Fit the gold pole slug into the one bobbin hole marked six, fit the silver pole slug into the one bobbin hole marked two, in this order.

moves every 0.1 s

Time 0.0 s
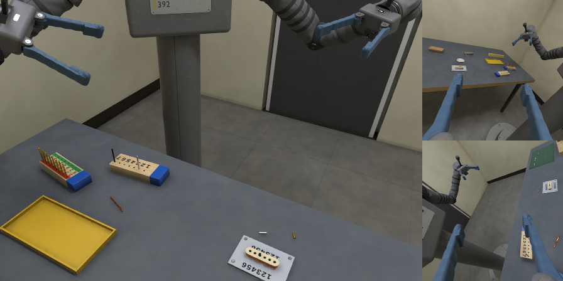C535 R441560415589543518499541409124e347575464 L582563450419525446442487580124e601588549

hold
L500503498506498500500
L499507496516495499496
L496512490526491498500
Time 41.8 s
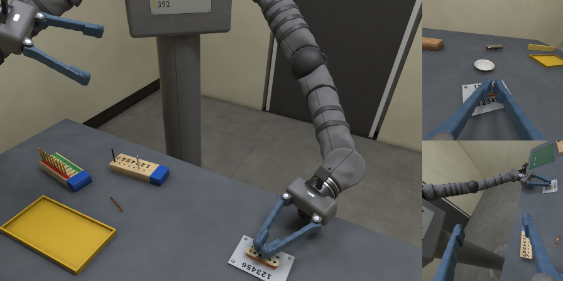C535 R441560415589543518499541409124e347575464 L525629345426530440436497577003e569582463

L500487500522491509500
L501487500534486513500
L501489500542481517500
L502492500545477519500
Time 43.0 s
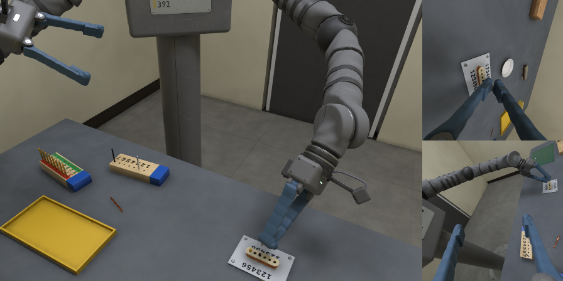C535 R441560415589543518499541409124e347575464 L528624345447569450451427452003e582561456

L505503500536458513500
L505503500535456512500
L504504500533455511500
L504505499531453510500
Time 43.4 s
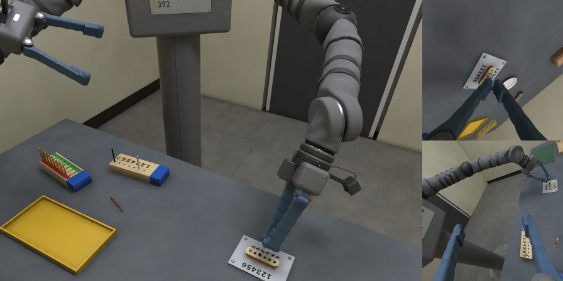C535 R441560415589543518499541409124e347575464 L530626345460582459502455410003e577554451

L504507499529452508500
L505507499527450507500
L504508500525449506500
L503508500523449505500
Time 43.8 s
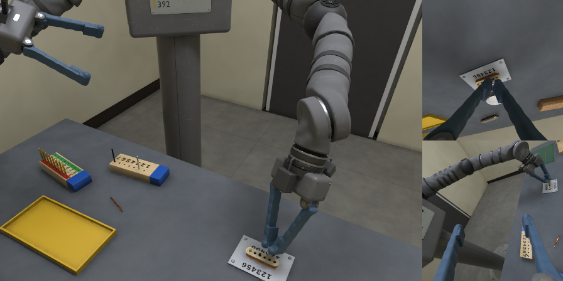C535 R441560415589543518499541409124e347575464 L531628344474591467555486418003e569549446

L502508500520451503500
L501507500516456502500
L500505501510469501500
hold
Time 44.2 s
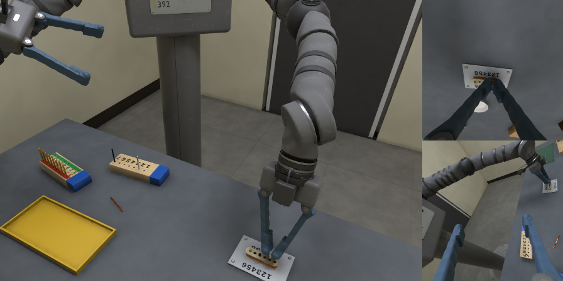C535 R441560415589543518499541409124e347575464 L531630344485595473585499448003e557548441

L501501500502494500500
L500500500
hold
hold
L500502500
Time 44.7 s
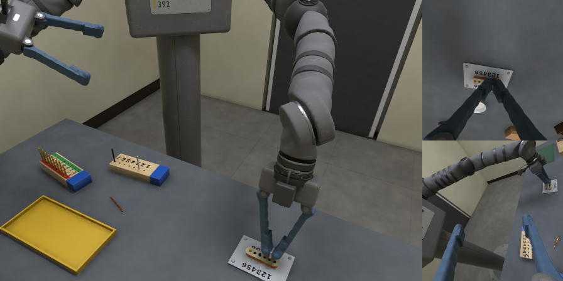C535 R441560415589543518499541409124e347575464 L531630345486596474588500452003e556548441

L499503500
L499505500
L499504500
L500504500
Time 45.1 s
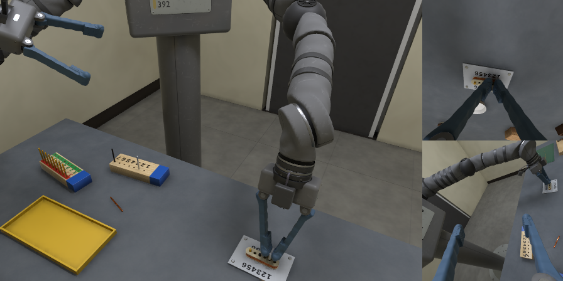C535 R441560415589543518499541409124e347575464 L531632345486596474588500452003e555548441

L500503500
L500503500
hold
hold
hold
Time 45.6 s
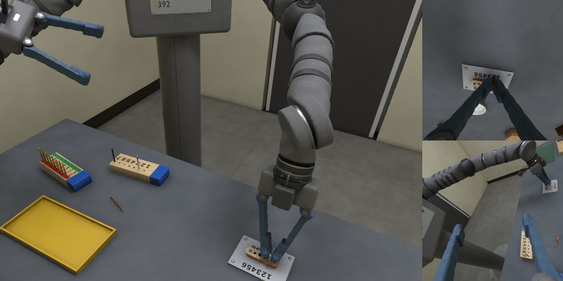C535 R441560415589543518499541409124e347575464 L531632345486596474588500452003e555549441

L500501501
L500502501
hold
hold
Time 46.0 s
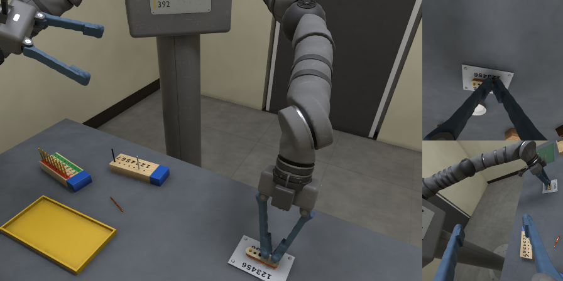C535 R441560415589543518499541409124e347575464 L531632345486595474588500452003e555549441

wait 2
L500500500500500500510
L500500500500500500503
hold
L499497499
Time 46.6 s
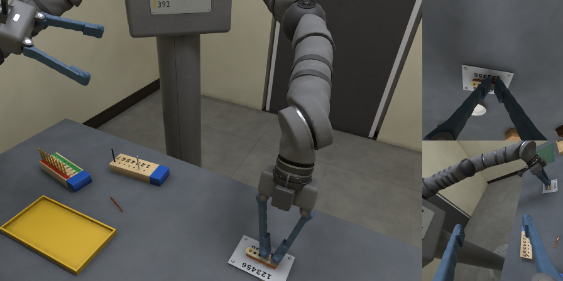C535 R441560415589543518499541409124e347575464 L532632345486595474588500452014e555549441

L497494497499500501500
L496490492497498501500
L495489489497497502500
L496492491497497502500
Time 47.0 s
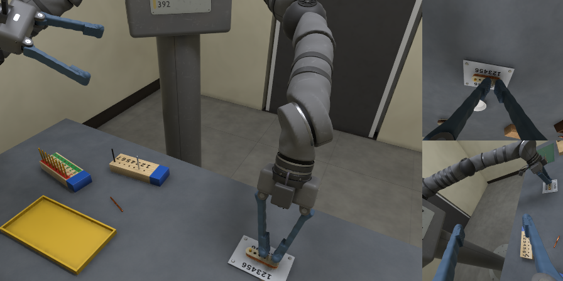C535 R441560415589543518499541409124e347575464 L530630343485595472589500454008e555548441

L497495495
L499497498499499500500
hold
hold
